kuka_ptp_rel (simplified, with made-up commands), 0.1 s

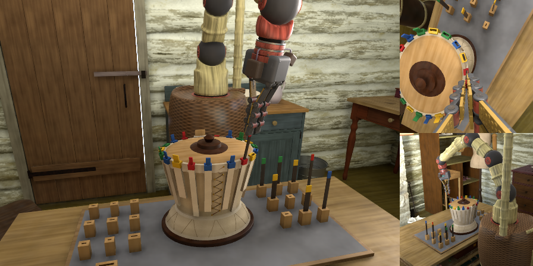R joints 18 29 20 73 -7 66 64, 629 -228 353, -18 -5 -98, 97 18 -18, 2. Torso joints 410. Base. Camera 1140 -643 551, -84 44 -32, 47 88 0

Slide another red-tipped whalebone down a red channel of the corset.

PTP_REL {A1 0.16, A2 0.37, A3 0.72, A4 0.44, A5 -0.12, A6 -1.55, A7 0.06}
GRIP(0.0)
